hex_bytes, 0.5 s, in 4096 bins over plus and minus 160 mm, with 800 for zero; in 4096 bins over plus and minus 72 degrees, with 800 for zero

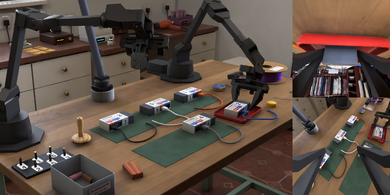R 8 336 1297, 14 72 68, 98 -2 -18, 66. L 384 586 1500, -39 74 -55, 80 -2 -60, 66. Camera 606, 0 35 94, 100 0 0

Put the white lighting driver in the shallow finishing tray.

8008008008008008000317D07BD54C8097F57FD017
